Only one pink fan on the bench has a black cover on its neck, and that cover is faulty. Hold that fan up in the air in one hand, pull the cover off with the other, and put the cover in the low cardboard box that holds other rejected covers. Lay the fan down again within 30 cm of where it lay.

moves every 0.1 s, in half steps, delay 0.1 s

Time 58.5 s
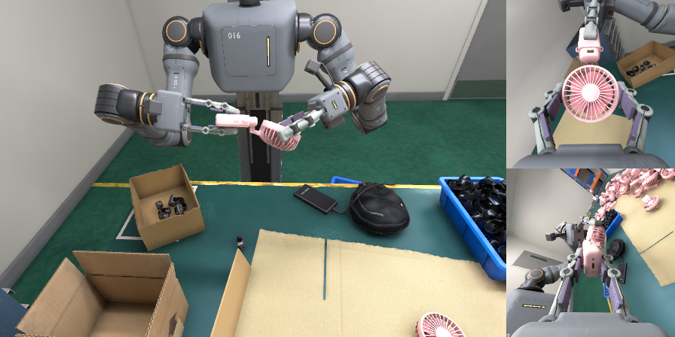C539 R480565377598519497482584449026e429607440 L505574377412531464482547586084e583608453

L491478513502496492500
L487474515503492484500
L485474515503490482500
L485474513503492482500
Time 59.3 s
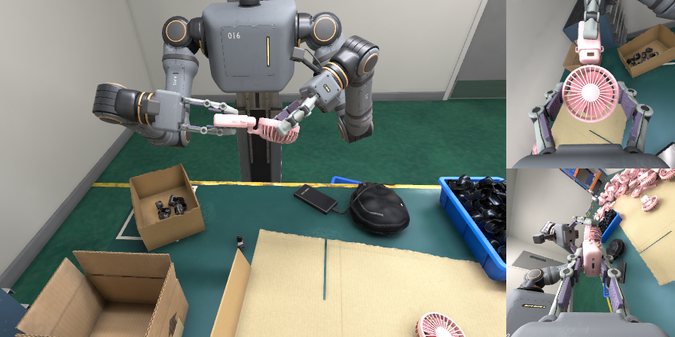C539 R479565377598520497481584449026e428607440 L504571378423548458481547587084e570611444

L491484509
hold
L488486507
L490492503497508510500
L490502499495512518500
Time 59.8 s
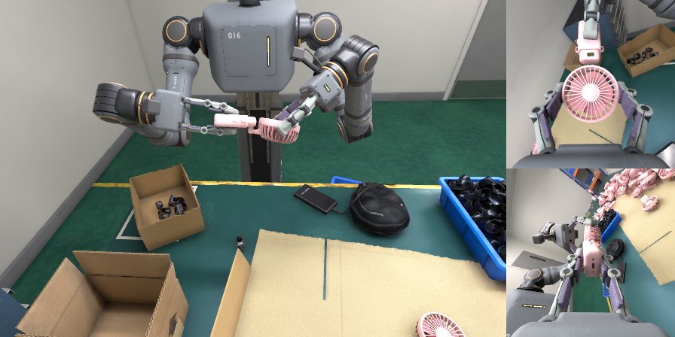C539 R480565377598520497481584449026e428607440 L504571378423548458481547587084e570611444

L492512496493518524500
L494518494494520528500
L498520492494518526500
R504506500498502504535 L498518494493516520500
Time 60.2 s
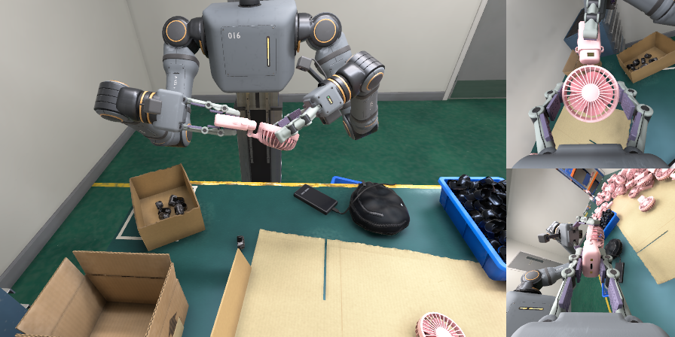C539 R480566377597523495477583450023e429607440 L504575376414536463482547587085e578611451

L498512496495510514500
hold
R500498502
hold
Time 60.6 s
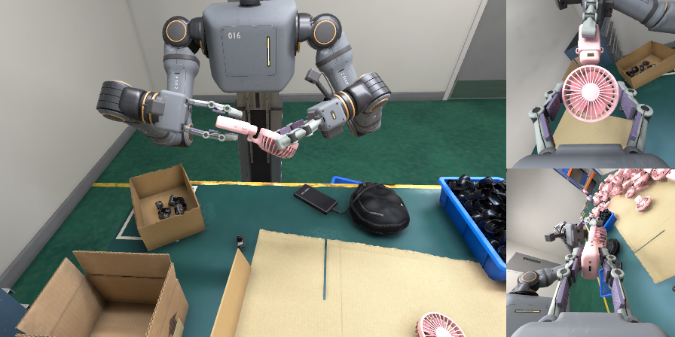C539 R481567376597524494476583449046e430607440 L504577375410528468483547587084e579611453

hold
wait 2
R496498502
R486494505 L502500504500502500500
R470490506 L504500504
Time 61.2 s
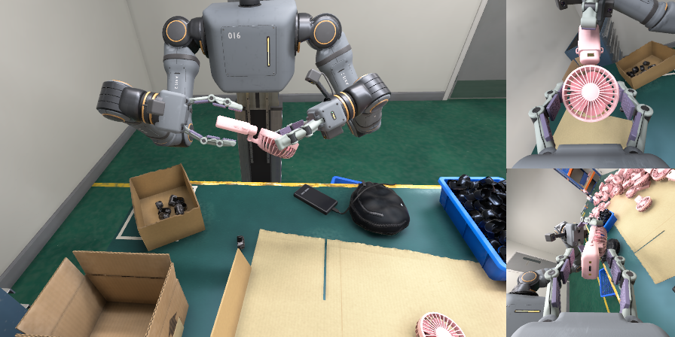C539 R480567376597524494476583449058e429607440 L504577375410528468484547587084e579611453

R442484508 L512504501502500500500
R420480507502500500507 L520510499504496498500
R414490505510504501500 L541526489514486495500
R426508501520510505500 L561540480523476491500
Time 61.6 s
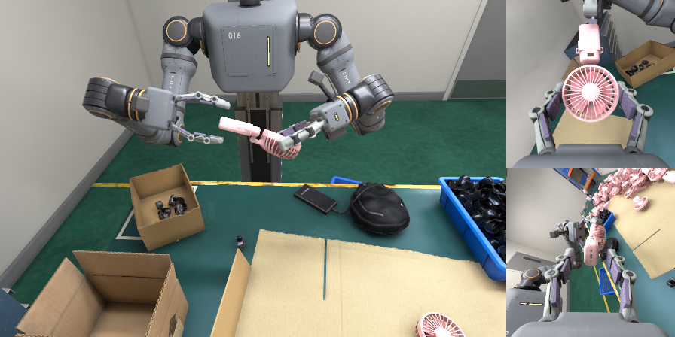C539 R469564377597525494475583451059e416604441 L507580374411530466482545588084e585608455

R456544495541520508500 L584558469533466488500
R483580489559528510500 L602570462539458488500
R503608488573534512500 L612578457539454488500
R511620487579538513500 L616578457537454488500
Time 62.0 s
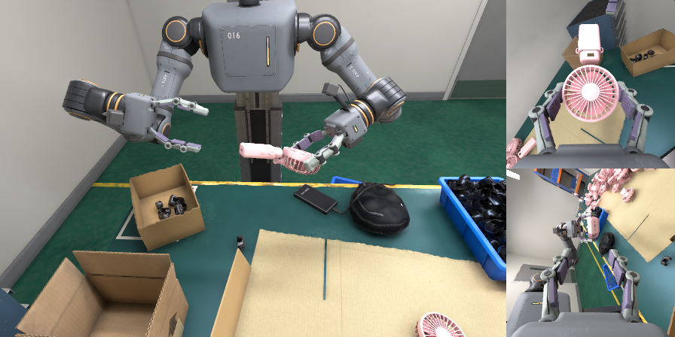C539 R463574375594531489467591477065e412607446 L521590369421543457467529590084e599598461

R511624487579538513500 L614574459531456490500
R509622487579538513500 L614572461527456490500
R509622485579538513500 L614572463526456492500
R507622486581538513500 L614572465524458493500
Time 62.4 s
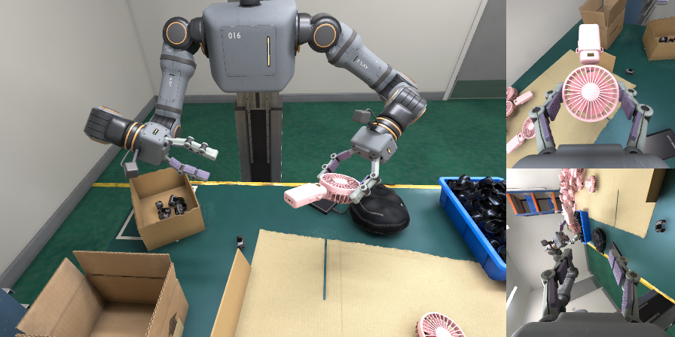C539 R465596373589544487461587530065e420612450 L541603361437557448445514582084e607589465

R507622486581538513500 L612572467522458493500
R507622490581538515500 L610572469520460493500
R508618494581536519500 L606572471520460493500
R508614500581534521500 L603574474520460493500
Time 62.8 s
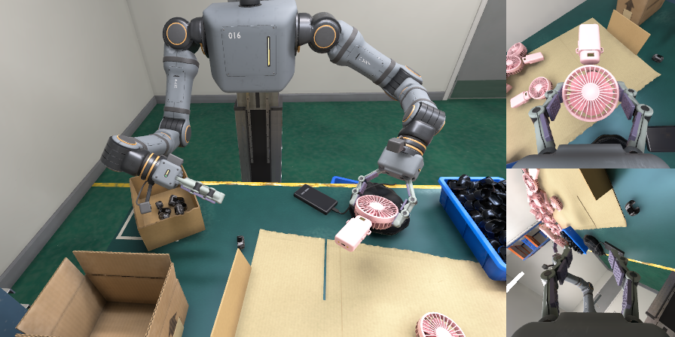C539 R467618370582557493468557576065e428613450 L561617354453567442426506567084e608588466

R510606505579532521500 L595578476522460495500
R511596509573530522500 L583580479524460497500
R509574511557522519500 L561568484520468499500
R507550512539516516500 L537550490516476499500
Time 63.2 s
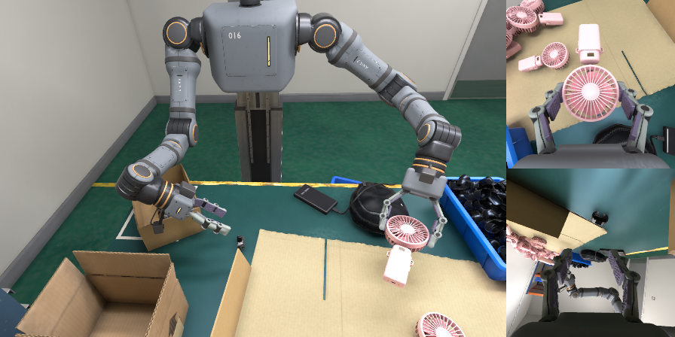C539 R469638370574567510481507598065e433611446 L580632349470577443412500547084e602595463

R502524508521508509500 L516528495
R500508506 L504510500504494498500
hold
hold
